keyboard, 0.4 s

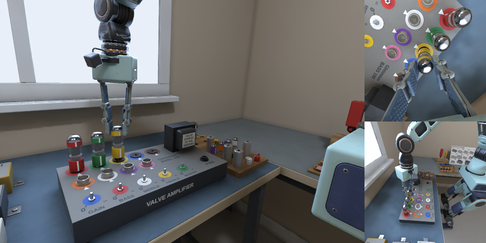R -169 144 486, -2 100 1, -100 -2 -2, 30. Base. Camera 297, 1 24 97, 100 -5 0

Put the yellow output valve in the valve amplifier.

> f14 x11
